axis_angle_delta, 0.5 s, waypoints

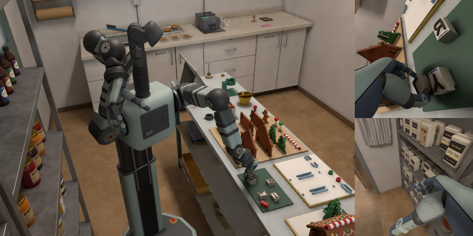R 482 -287 624, 60 29 -74, 26 -95 -16, 81, tips 13 -10 103, 18 89 104, 3 90 105, -11 90 102. L 404 321 18, -26 -1 -97, 4 -100 0, 27, tips 13 -12 104, 13 -67 105, 5 -36 63, -8 -34 56. Base. Camera 1103 -620 1048, -68 52 -53, 63 77 -6

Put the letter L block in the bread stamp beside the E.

right position: 0.0 0.0 0.0
left position: 0.0 0.0 0.0; gripper: 0.3; thumb: 0.1 -1.5 -0.2; index: 0.1 1.6 -0.2; middle: 0.0 0.0 -0.2; ring: 0.0 0.0 -0.2
base: 0.0 0.0 0.0
